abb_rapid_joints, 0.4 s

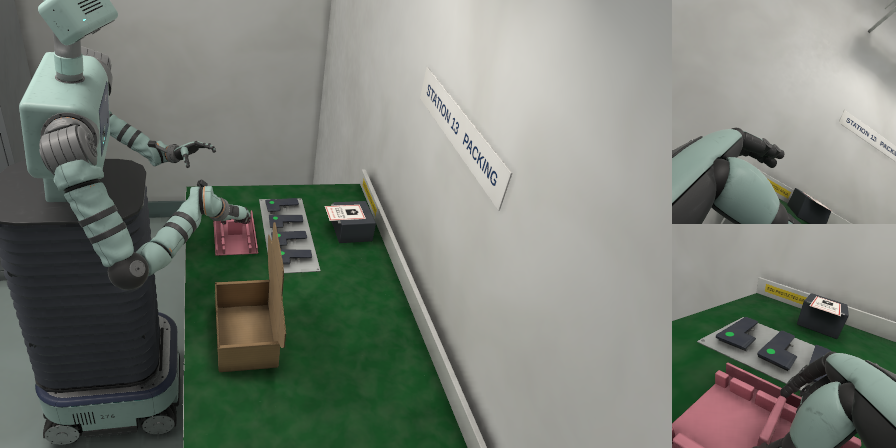R joints 23 34 -41 116 40 -71 89, 432 -61 54, 0 50 -87, 100 -1 -1, 36, tips 12 5 105, 12 71 105, 5 37 57. L joints -18 45 -22 101 5 53 70, 332 246 97, 41 -91 4, -82 -38 -42, 81, tips 13 10 103, 18 -89 104, 3 -89 105. Torso joints 283. Base. Camera 336 -1483 1123, 22 77 -59, 97 -20 11
T_ROB_R: MoveAbsJ [23.1,34.0,-40.8,115.6,39.9,-70.7,88.6], vmax, fine, tool0;
T_ROB_R: g_MoveTo 36.0;
T_ROB_R: Set_thumb [12.3,5.5,104.6];
T_ROB_R: Set_index [12.4,71.4,105.5];
T_ROB_R: Set_middle [5.5,36.8,56.5];
T_ROB_L: MoveAbsJ [-17.8,45.0,-22.2,101.5,4.9,52.5,69.9], vmax, fine, tool0;
T_ROB_L: g_MoveTo 80.6;
T_ROB_L: Set_thumb [12.7,10.3,103.3];
T_ROB_L: Set_index [17.8,-89.0,104.3];
T_ROB_L: Set_middle [3.4,-89.5,105.3];
Set_torso [283.0];
Set_base [0.0,0.0,0.0];

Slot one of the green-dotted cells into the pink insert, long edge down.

T_ROB_R: MoveAbsJ [24.0,34.3,-39.9,117.5,42.0,-73.7,89.8], vmax, fine, tool0;
T_ROB_R: g_MoveTo 35.9;
T_ROB_R: Set_thumb [12.3,6.5,104.6];
T_ROB_R: Set_index [12.5,71.8,105.4];
T_ROB_R: Set_middle [5.5,36.4,62.6];
